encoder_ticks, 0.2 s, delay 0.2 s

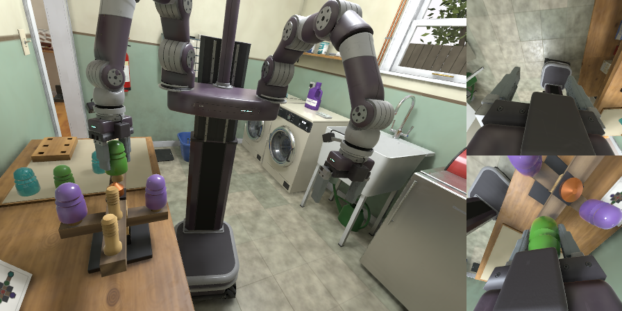R joints 28 11 52 98 12 16 -98, 354 -327 1020, 8 2 -100, 85 -53 6, 56. L joints 8 36 32 71 0 41 -8, 515 251 1038, 0 0 -100, 0 -100 0, 94. Torso joints 864. Base. Camera 915 -133 1351, -87 21 -45, 16 98 15
2364,2169,2634,3166,2190,2234,934,56,2137,2457,2409,2858,2048,2516,1958,94,864,0,0,2048

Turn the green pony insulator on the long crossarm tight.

2361,2212,2573,3204,2192,2218,1389,46,2137,2457,2409,2858,2048,2516,1959,94,864,0,0,2048
